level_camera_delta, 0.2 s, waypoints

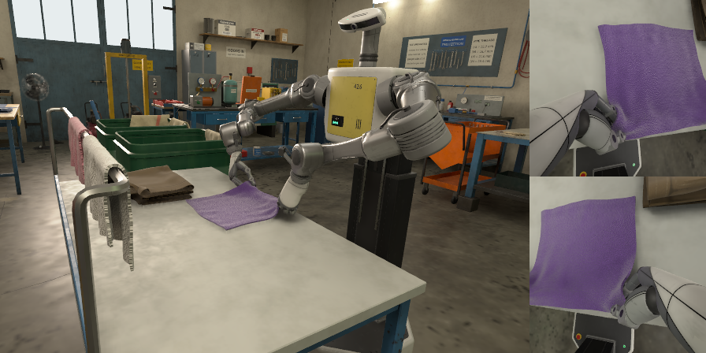R -29 396 1328, 82 54 -20, -57 78 -24, 0, tips 19 53 131, 20 64 136, 5 56 133, -11 55 131. L 101 395 1125, 16 54 83, 46 -78 42, 0, tips 18 -47 133, 25 -61 135, 5 -55 135, -12 -54 131. Base. Camera 1236, 1 26 96, 100 -4 0

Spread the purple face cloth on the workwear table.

R501498500499500502500t497484503i504500499m502509502r500509500 L501499501500500501500t498509501i500497500m502491500r500489500 B500500500
